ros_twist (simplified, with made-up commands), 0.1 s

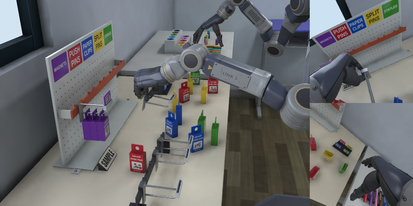R 462 -325 982, 0 0 -100, 100 0 0, 96, tips 15 -12 123, 21 106 124, 4 106 125, -13 107 122, -28 104 102. L 622 284 964, 29 -27 -92, -96 -3 -29, 1, tips 15 -36 124, 16 -58 125, 7 -45 63, -10 -43 56, -22 -42 51. Base. Camera 362 1273 1388, 20 -89 -40, -98 -21 -3

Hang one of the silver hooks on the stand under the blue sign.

right_twist: {linear: {x: 0.004, y: -0.001, z: -0.002}, angular: {x: 0.00, y: 0.00, z: 0.00}}
right_gripper: {position: 0.096}
right_thumb: {thumb_x: 0.000, thumb_y: 0.000, thumb_z: 0.000}
right_index: {index_x: 0.000, index_y: 0.000, index_z: 0.000}
right_middle: {middle_x: 0.000, middle_y: 0.000, middle_z: 0.000}
right_ring: {ring_x: 0.000, ring_y: 0.000, ring_z: 0.000}
right_little: {little_x: 0.000, little_y: 0.000, little_z: 0.000}
left_twist: {linear: {x: 0.004, y: -0.001, z: -0.002}, angular: {x: 0.00, y: 0.00, z: 0.00}}
left_gripper: {position: 0.000}
left_thumb: {thumb_x: 0.000, thumb_y: 0.000, thumb_z: 0.000}
left_index: {index_x: 0.000, index_y: 0.000, index_z: 0.000}
left_middle: {middle_x: 0.000, middle_y: 0.000, middle_z: 0.000}
left_ring: {ring_x: 0.000, ring_y: 0.000, ring_z: 0.000}
left_little: {little_x: 0.000, little_y: 0.000, little_z: 0.000}
cmd_vel: {linear: {x: 0.035, y: -0.158}, angular: {z: -0.04}}
